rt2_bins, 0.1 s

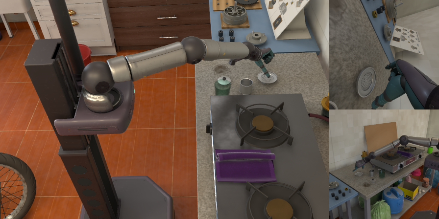R 756 421 66, 59 -12 -80, 21 98 0, 71, tips 15 -12 123, 15 104 124, 7 43 75, -10 40 66, -21 39 60. Base. Camera 371 -924 1187, -7 70 -72, 100 2 -8

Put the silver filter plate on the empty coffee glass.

0 127 127 119 128 128 128 66 128 128 128 128 128 128 128 128 128 128 128 128 128 128 128 128 128 128
